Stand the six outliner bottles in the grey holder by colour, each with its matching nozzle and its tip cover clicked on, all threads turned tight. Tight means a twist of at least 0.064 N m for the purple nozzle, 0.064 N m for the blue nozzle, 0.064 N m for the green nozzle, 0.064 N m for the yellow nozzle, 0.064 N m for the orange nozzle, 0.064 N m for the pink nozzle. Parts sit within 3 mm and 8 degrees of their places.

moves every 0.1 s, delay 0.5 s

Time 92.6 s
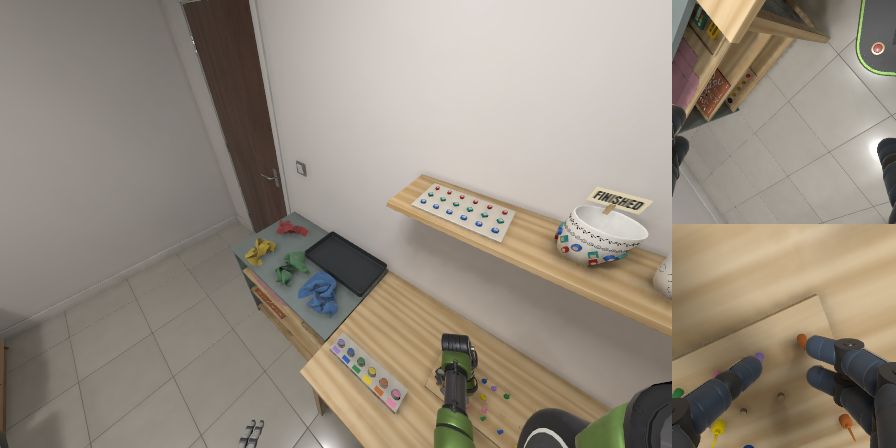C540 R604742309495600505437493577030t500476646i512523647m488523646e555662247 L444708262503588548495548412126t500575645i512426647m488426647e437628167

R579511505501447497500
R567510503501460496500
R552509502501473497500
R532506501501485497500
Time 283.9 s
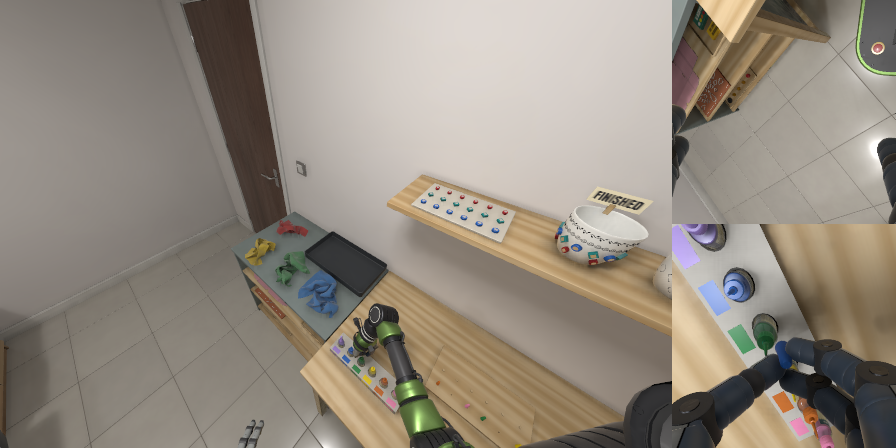C540 R522733338509599504589490544000t500493645i512510646m488503645e549661260 L444708262503588548495548412126t500575645i512426647m488426647e437628167

R499499500
hold
R500500500t500506497i500491496m500498499
R501502500502500500500t500509496i500489495m500496498
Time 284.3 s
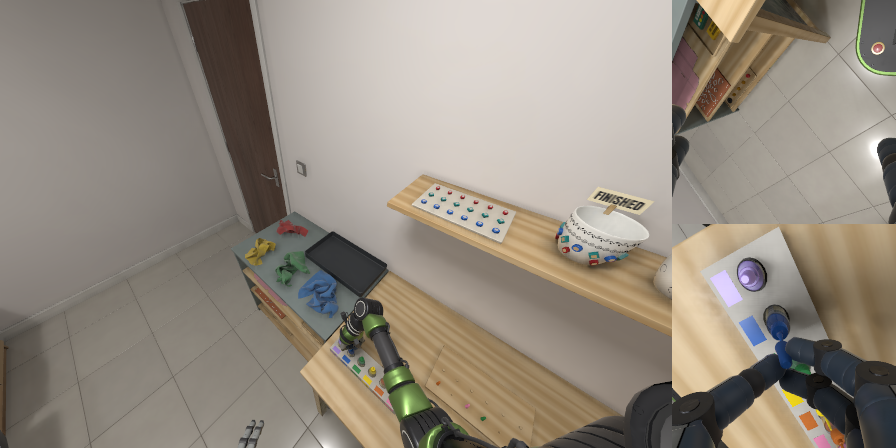C540 R515733341509600504589490544000t500493645i512510646m488503645e548660265 L444708262503588548495548412126t500575645i512426647m488426647e437628167

R502504500503500501500
R502508499
R501511499
R501513499
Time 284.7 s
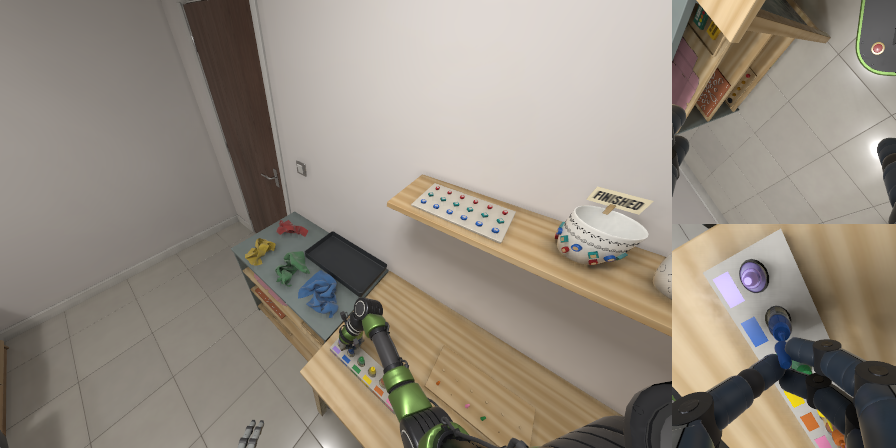C540 R515733341508600504590491544000t500492645i512510646m488503645e547660265 L444708262503588548495548412126t500575645i512426647m488426647e437628167

R500512499
R500510500
R500507499
hold
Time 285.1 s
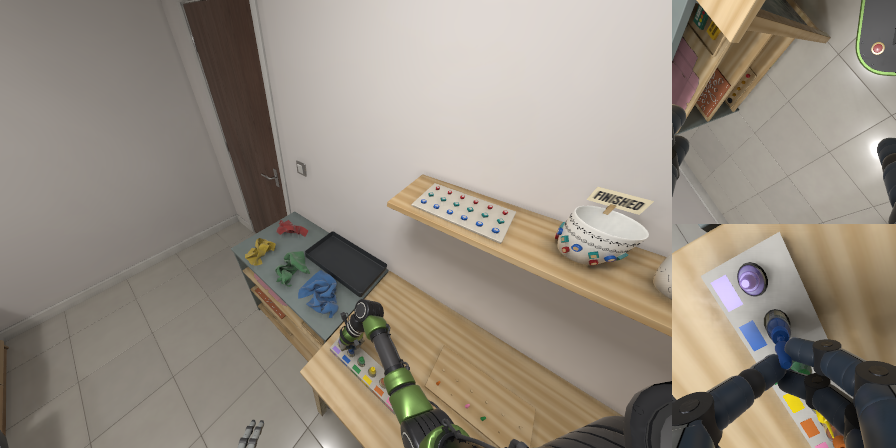C540 R515735341508600506590490543000t500493644i512509646m488502644e548660264 L444708262503588548495548412126t500575645i512426647m488426647e437628167

hold
hold
hold
R500500500
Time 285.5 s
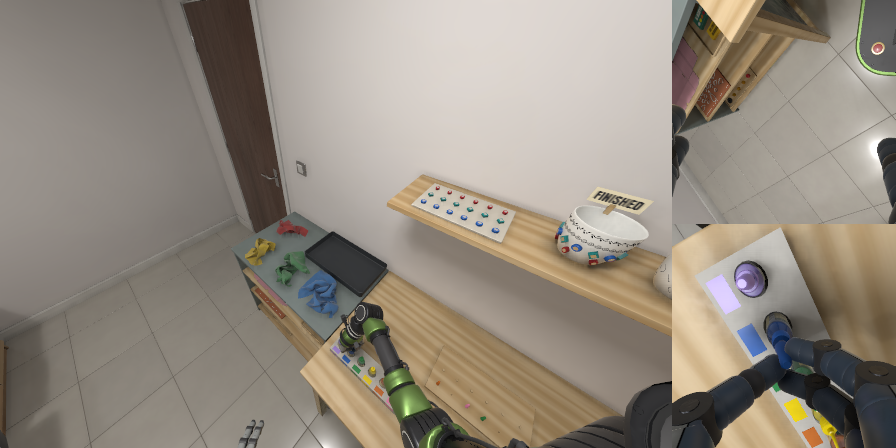C540 R515739341508600506590490543000t500493644i512509646m488502644e547660265 L444708262503588548495548412126t500575645i512426647m488426647e437628167

R501504500
R501510499
R502513499
R501512499
hold
R500508499t500507498i500487496
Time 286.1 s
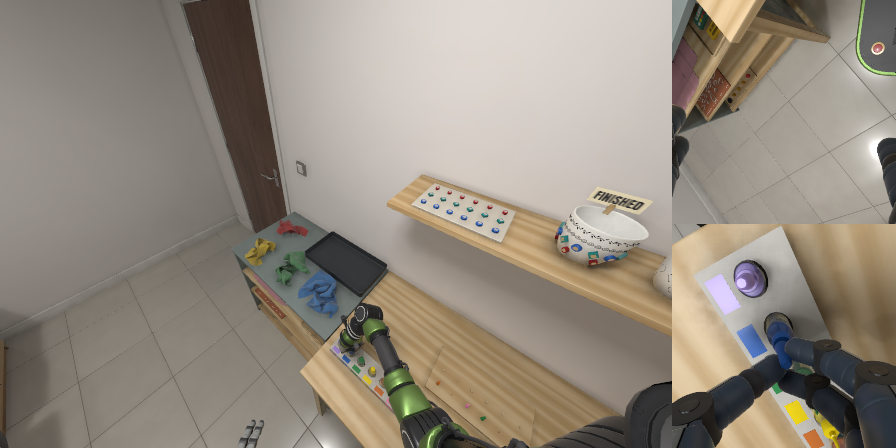C540 R515740341508600506590490543000t500493644i512509646m488502644e547660265 L444708262503588548495548412126t500575645i512426647m488426647e437628167

hold
hold
hold
R501505499
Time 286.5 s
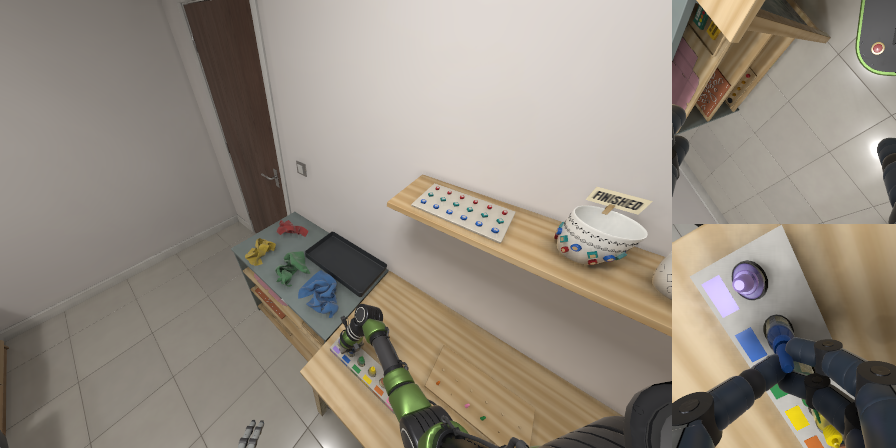C540 R515742342507599507590490543000t500493644i512510646m488502644e547660266 L444709262503588548495548413126t500575645i512426647m488426647e437628168

R501507499
hold
R501507499
hold
hold
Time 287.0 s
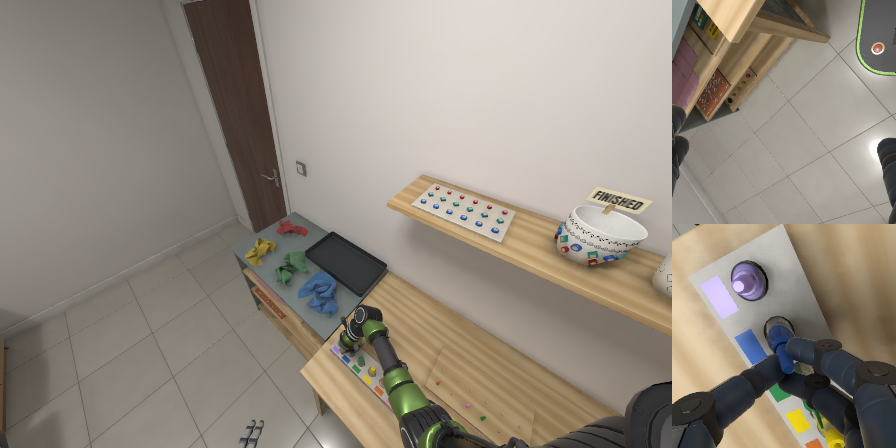C540 R515743342507599507590490543000t500493644i512510647m488502644e547660266 L444708262503588548495548412126t500575645i512426647m488426647e437628168

hold
R501505499t500503499i500493498m500498500
R501503499t500501500i500499500m500499500
R501502499t500498500i500501500m500501500
R501501499t500497500i500502500m500503500
R501499499t500496500i500503500m500505500
R501496499t500492501i500506500m500509501
R504487498t500491501i500506499m500509501
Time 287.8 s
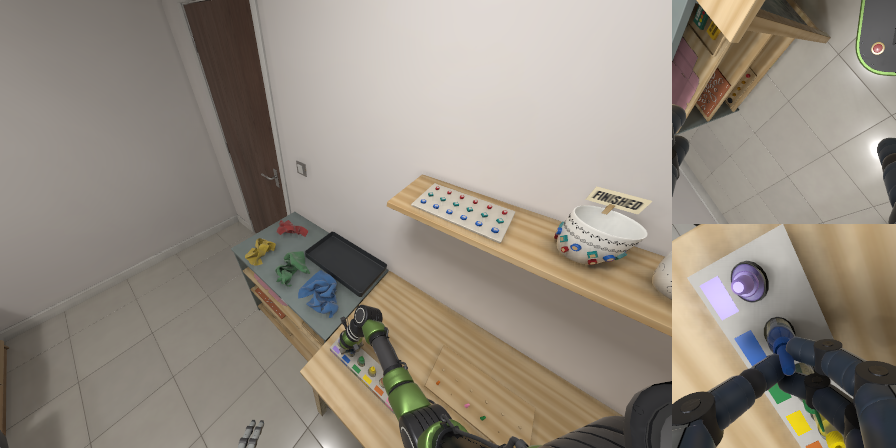C540 R515743342507599507590490543000t500493644i512510647m488502644e547660267 L444708262503588548495548413126t500575645i512426647m488426647e437628168

R510477495t500494501i500502500m500508502
R526472488499500499500t500498500
R544473479i500498500m500503501
R562481471
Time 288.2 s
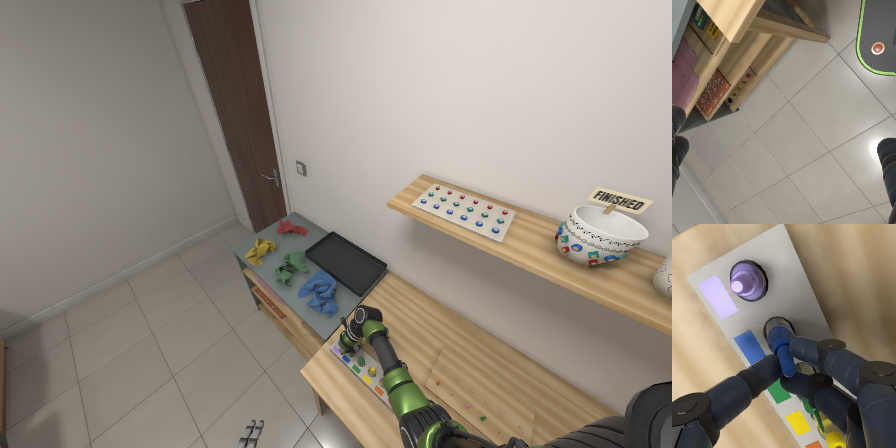C540 R515743341507599507590490543001t500491644i512513647m488505644e547660266 L444708262503588548495548412126t500575645i512426647m488426647e437628167

R573491466499500499500
R578501464498500499500m500501500
R580508463
R580511463
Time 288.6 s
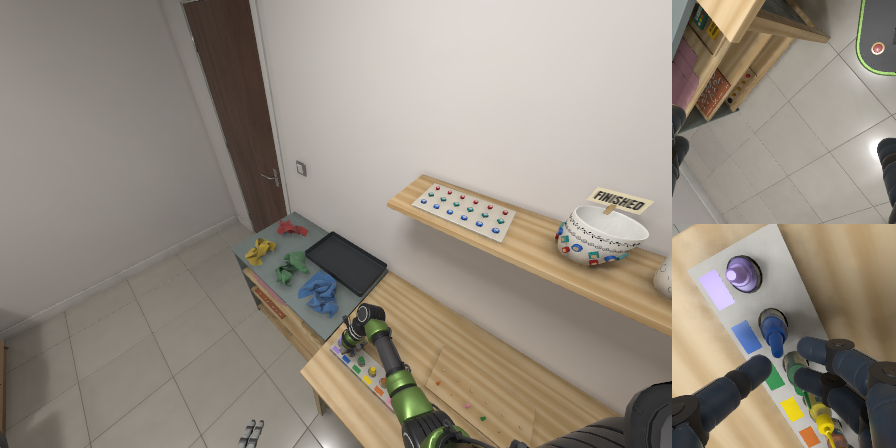C540 R518738340508600506590490543016t500483645i512517647m488514646e548660263 L444708262503588548495548412126t500575645i512426647m488426647e437628167

R580513462499499499500
R580514462
R580515462
R580515462
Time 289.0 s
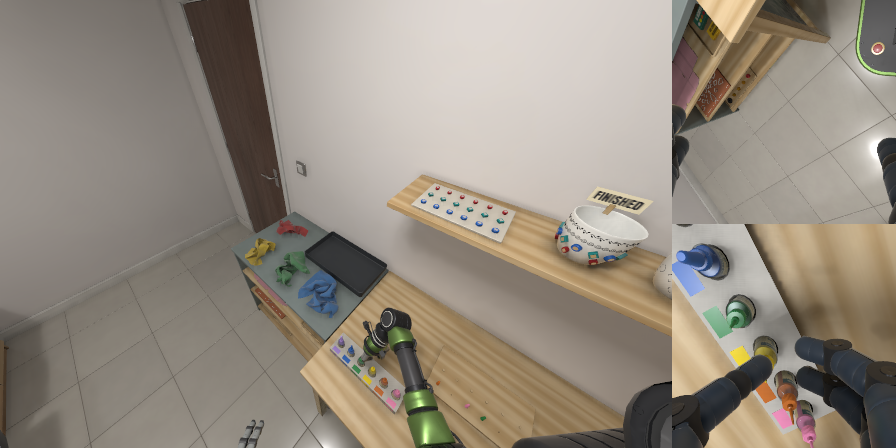C540 R541734330508600505590491544016t500483645i512516647m488516647e553662248 L444708262503588548495548412126t500575645i512426647m488426647e437628168

R580514463
R580514463
R580514463
R580515462
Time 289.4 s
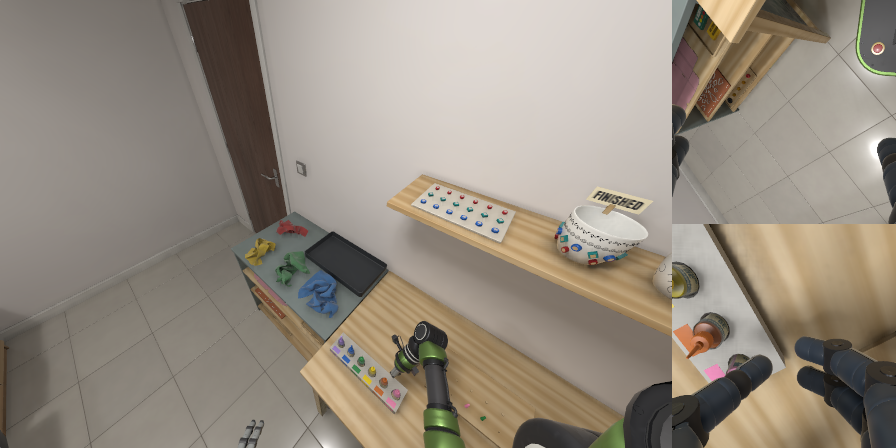C540 R567738318507600505589491544016t500483645i512516647m488516647e552662243 L444708262503588548495548412126t500575645i512426647m488426647e437628168

R579515463
R576515464
R570514467
R557513473
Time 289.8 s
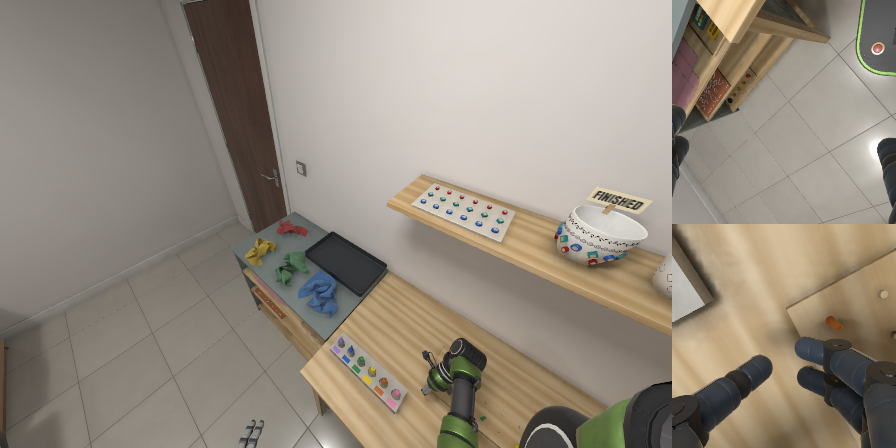C540 R588742308507600505589491544016t500483645i512516647m488516647e553663244 L444708262503588548495548412126t500575645i512426647m488426647e437628168

R543511479
R526508487
hold
hold
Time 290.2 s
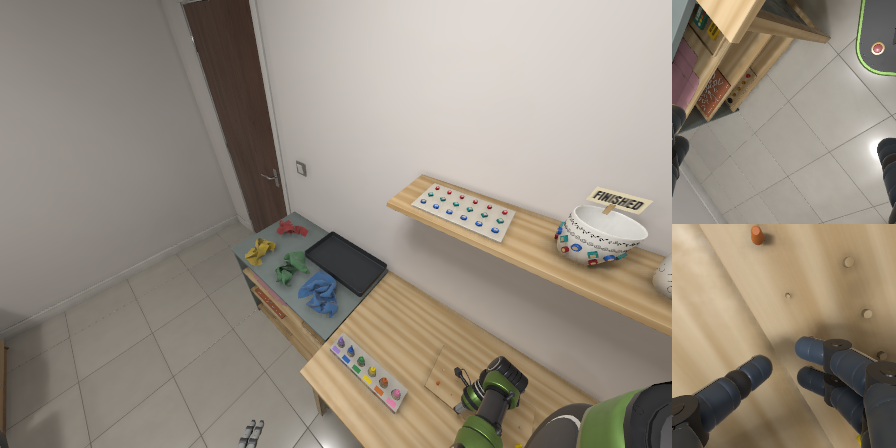C540 R616747295508600505589491544016t500483645i512516647m488516647e564661252 L444708262503588548495548412126t500575645i512426647m488426647e437628168

hold
hold
R500506500
R500512500
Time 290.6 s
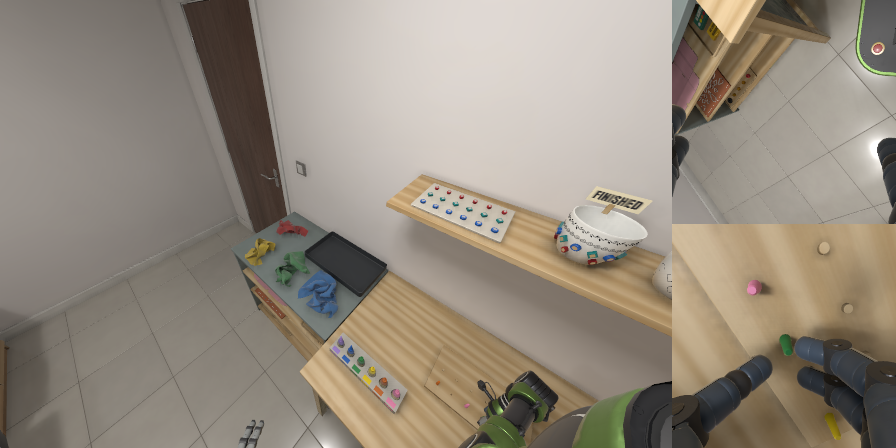C540 R628750289508600505589491544016t500483645i512516647m488516647e570660254 L444708262503588548495548412126t500575645i512426647m488426647e437628168

R499515500
R499514500
R499512500
R499510500
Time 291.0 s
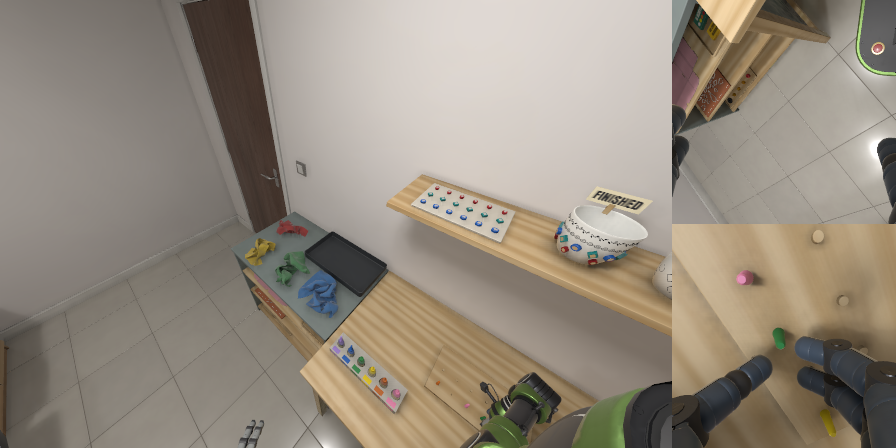C540 R630751288508600504589491545016t500483645i512516647m488516647e572660254 L444708262503588548495548412126t500575645i512426647m488426647e437628168

hold
hold
hold
R500500500
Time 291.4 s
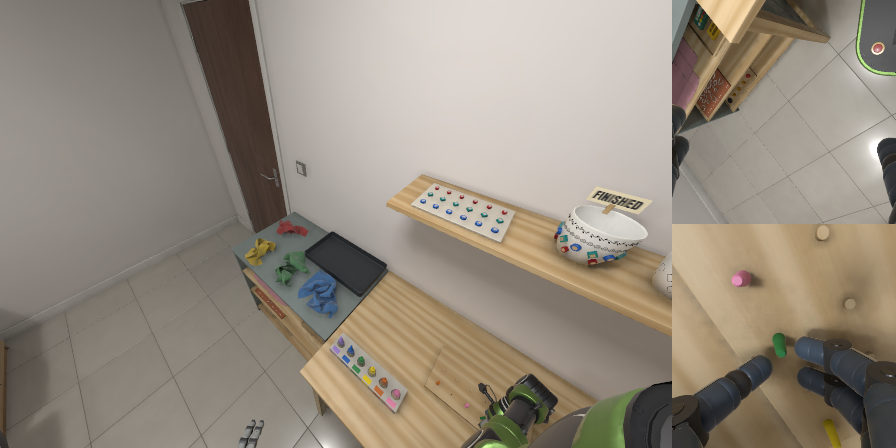C540 R629755288508600504589491544016t500483645i512516647m488516647e574659256 L444708262503588548495548412126t500575645i512426647m488426647e437628168

hold
hold
Rt500503500i500495500m500496500
Rt500504500m500495500
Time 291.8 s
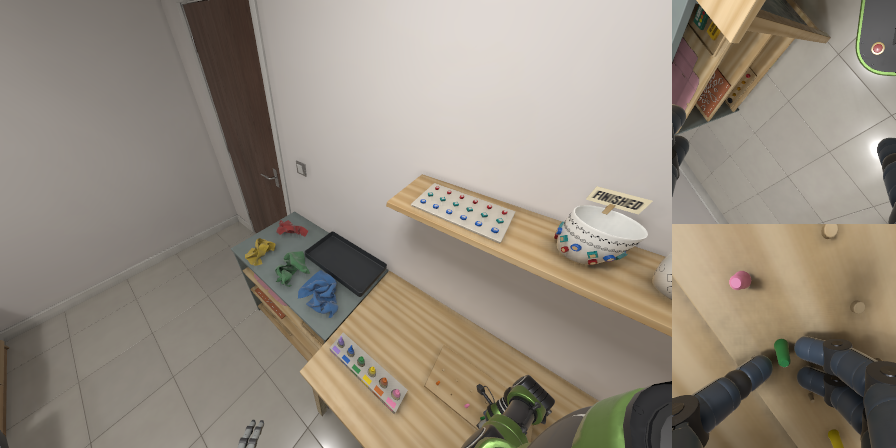C540 R629757288508600504589491545016t500483645i512516647m488516647e574659256 L444708262503588548495548412126t500575645i512426647m488426647e437628168

Rt500504500i500495500m500495500
Rt500504500i500494500m500495500
Rt500504500i500495500m500495500
Rt500504500i500494500m500495500
Rt500499500i500499499m500495500
Rt500502499i500496498m500499499
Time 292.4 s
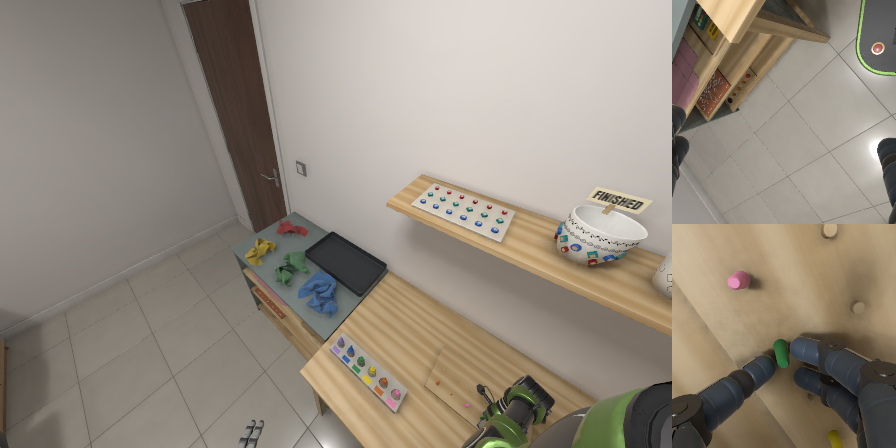C540 R629757288508600504589491544008t500487645i512512647m488512647e575659256 L444708262503588548495548412126t500575645i512426647m488426647e437628168

Rt500506497i500494497m500497498
Rt500508497
Ri500493497m500497498
Rt500505498m500498499
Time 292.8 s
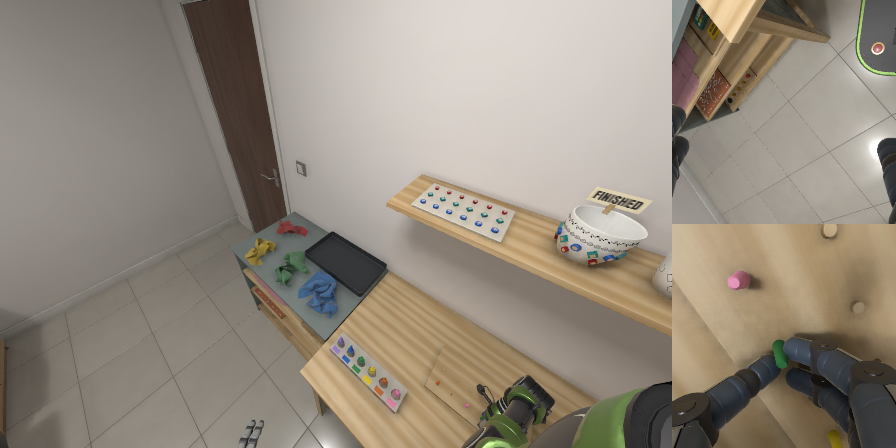C540 R630757288508600504589491544002t500489646i512508648m488506647e575659256 L444708262503588548495548412126t500575645i512426647m488426647e437628168

Ri500492497
hold
R499498500
R499492500
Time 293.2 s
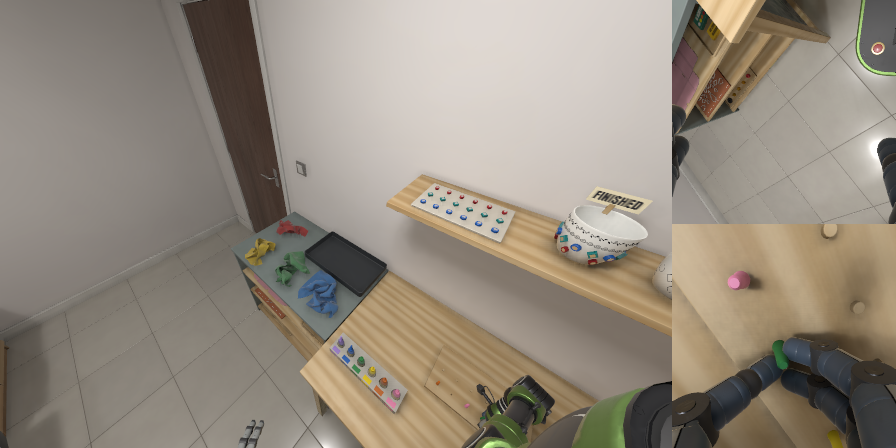C540 R629757288508600504589491544000t500491644i512508647m488504645e575659256 L444708262503588548495548412126t500575645i512426647m488426647e437628168

R497485501
R485479506
R470475512
R449476520
R433477527500499500500
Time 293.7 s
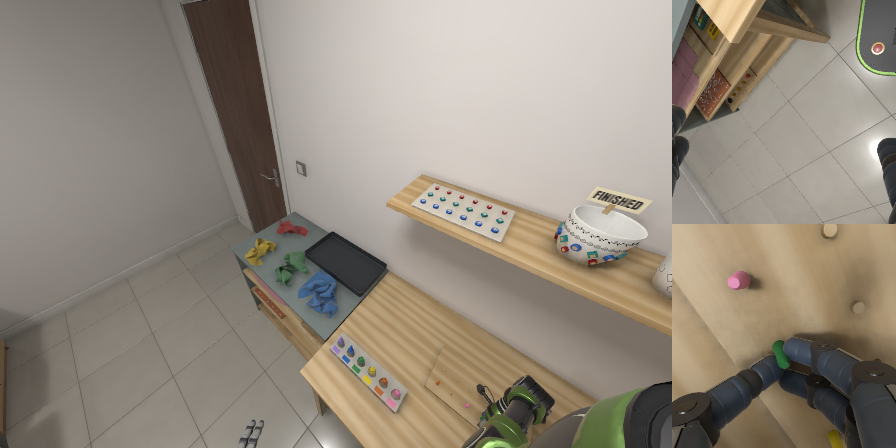C540 R629757288508600504589491544000t500491644i512508647m488503644e575659256 L444708262503588548495548412126t500575645i512426647m488426647e437628168

R421480531
R415482534
R413484534
R413485534
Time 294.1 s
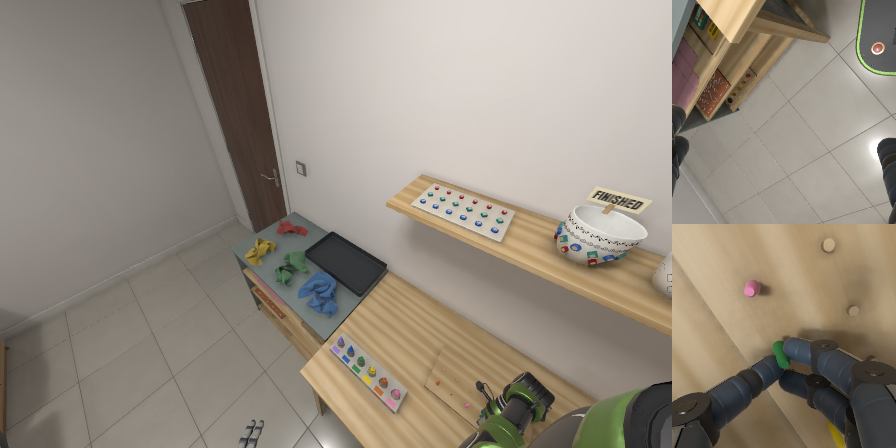C540 R624751290509600504589490544000t500491644i512508647m488503644e566661253 L444708262503588548495548412126t500575645i512426647m488426647e436628168

R413486534
R413486534
R413486535
R412486535
